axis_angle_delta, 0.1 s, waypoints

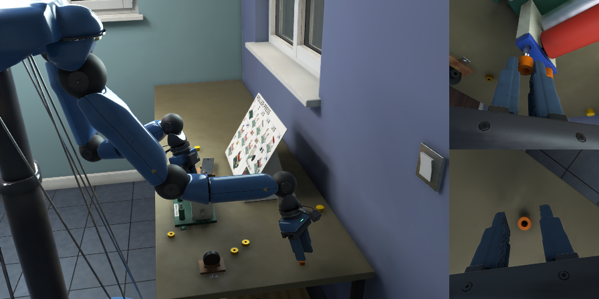R 585 -461 48, 15 -31 -94, -90 -44 0, 36. L 399 -85 146, 15 -31 -94, 90 45 -1, 16. Base. Camera -76 -1279 868, 41 81 -42, 89 -46 -3

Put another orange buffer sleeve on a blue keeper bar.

right position: 0.0 0.0 0.1; rotation: -0.01 0.07 1.00 0.6
left position: 0.0 0.0 -0.5; rotation: 0.48 -0.59 -0.65 0.9; gripper: 1.0
base: 0.0 0.0 0.0
